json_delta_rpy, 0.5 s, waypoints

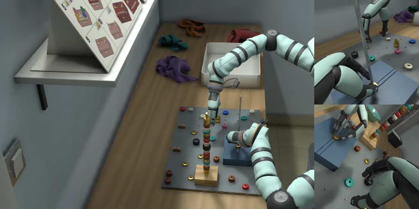R 604 -109 94, 1 -2 -100, 22 97 -2, 43, tips 13 11 105, 20 67 105, 6 67 105. L 504 5 69, -15 -55 -82, -96 28 -1, 5, tips 13 -26 104, 13 -52 106, 5 -36 63. Base. Camera 516 1463 1176, 17 -83 -54, -98 -16 -5

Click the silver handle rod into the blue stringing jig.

{"right": {"position": {"x": 82.5, "y": -0.7, "z": -12.1}, "rotation": {"roll": 4.9, "pitch": 15.4, "yaw": -7.5}, "grip": 0.53, "thumb": {"thumb_x": 0.0, "thumb_y": -0.1, "thumb_z": 0.0}, "index": {"index_x": 0.5, "index_y": -0.2, "index_z": 0.0}, "middle": {"middle_x": 0.0, "middle_y": -0.3, "middle_z": 0.0}}, "left": {"position": {"x": 0.6, "y": 0.2, "z": -0.1}, "rotation": {"roll": 0.3, "pitch": 0.1, "yaw": 0.1}, "thumb": {"thumb_x": 0.1, "thumb_y": 0.0, "thumb_z": 0.3}, "index": {"index_x": -0.3, "index_y": -0.2, "index_z": 0.2}, "middle": {"middle_x": -0.1, "middle_y": 0.1, "middle_z": -0.4}}}
